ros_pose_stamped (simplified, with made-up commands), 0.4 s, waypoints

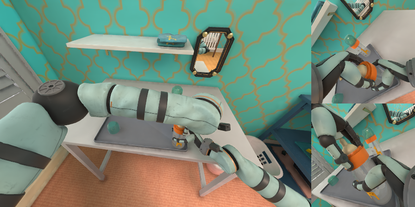R 476 -125 80, 18 96 -23, 98 -19 0, 34, tips 15 14 103, 19 60 104, 3 60 104. L 471 -147 139, 0 0 -100, -100 5 0, 53, tips 14 -7 105, 18 -72 105, 3 -73 105. Camera 218 -10 487, 75 -8 -66, -9 -100 2
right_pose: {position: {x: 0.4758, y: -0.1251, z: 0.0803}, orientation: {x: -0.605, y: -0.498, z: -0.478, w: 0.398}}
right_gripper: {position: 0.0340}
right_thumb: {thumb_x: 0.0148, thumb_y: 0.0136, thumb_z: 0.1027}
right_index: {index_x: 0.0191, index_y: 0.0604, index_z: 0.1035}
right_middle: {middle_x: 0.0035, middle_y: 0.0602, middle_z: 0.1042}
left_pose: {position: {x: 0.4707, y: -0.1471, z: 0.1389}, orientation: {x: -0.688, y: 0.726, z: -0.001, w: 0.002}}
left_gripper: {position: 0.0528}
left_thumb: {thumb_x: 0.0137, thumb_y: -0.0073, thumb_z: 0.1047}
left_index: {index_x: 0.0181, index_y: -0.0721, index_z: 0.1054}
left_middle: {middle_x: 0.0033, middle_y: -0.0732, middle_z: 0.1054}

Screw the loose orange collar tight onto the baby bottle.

right_pose: {position: {x: 0.4760, y: -0.1274, z: 0.0799}, orientation: {x: -0.599, y: -0.491, z: -0.485, w: 0.405}}
right_gripper: {position: 0.0192}
right_thumb: {thumb_x: 0.0186, thumb_y: 0.0498, thumb_z: 0.0916}
right_index: {index_x: 0.0166, index_y: 0.0369, index_z: 0.0965}
right_middle: {middle_x: 0.0038, middle_y: 0.0460, middle_z: 0.0978}
left_pose: {position: {x: 0.4674, y: -0.1495, z: 0.1375}, orientation: {x: -0.357, y: 0.934, z: 0.004, w: -0.001}}
left_gripper: {position: 0.0382}
left_thumb: {thumb_x: 0.0121, thumb_y: -0.0272, thumb_z: 0.1020}
left_index: {index_x: 0.0172, index_y: -0.0578, index_z: 0.1045}
left_middle: {middle_x: 0.0035, middle_y: -0.0649, middle_z: 0.1046}
